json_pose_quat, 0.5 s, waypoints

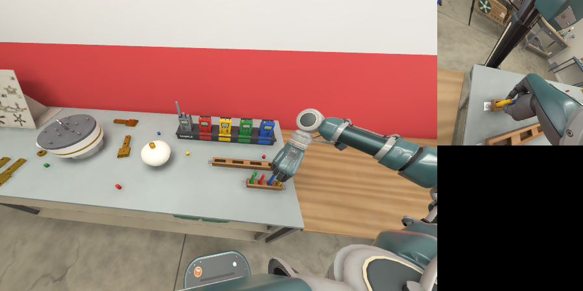R 345 -295 877, 0 0 -100, -70 71 0, 0, tips 15 34 124, 16 55 126, 6 44 70, -10 40 62, -21 40 56. Base. Head -9 50. Camera 128 -17 1377, 63 -10 -77, -16 -99 0
{"arm": {"position": [0.345, -0.295, 0.877], "rotation": [0.001, -0.379, 0.925, -0.001], "gripper": 0.000, "thumb": [0.015, 0.034, 0.124], "index": [0.016, 0.055, 0.126], "middle": [0.006, 0.044, 0.070], "ring": [-0.010, 0.040, 0.062], "little": [-0.021, 0.040, 0.056]}, "base": [0.000, 0.000, 0.000], "head": [-0.161, 0.874]}

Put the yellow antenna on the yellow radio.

{"arm": {"position": [0.350, -0.291, 0.964], "rotation": [0.001, -0.336, 0.942, 0.000], "thumb": [0.016, 0.042, 0.122], "index": [0.017, 0.048, 0.124], "middle": [0.006, 0.044, 0.065], "ring": [-0.011, 0.041, 0.058], "little": [-0.021, 0.041, 0.052]}}
